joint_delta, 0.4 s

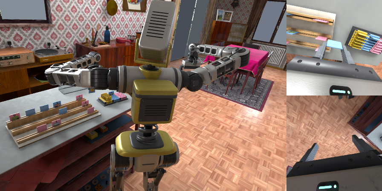R joints -12 115 19 116 -65 85 -149, 350 -356 270, 0 0 -100, 0 100 0, 110. L joints 68 55 -64 104 79 -106 -102, 431 283 152, -5 7 -100, 54 -83 -9, 47. Torso joints 417. Base. Camera -728 207 684, 87 -21 -44, -19 -98 10

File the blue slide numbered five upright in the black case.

R500500500499501501499500 L603315388315499527506495 B500500500
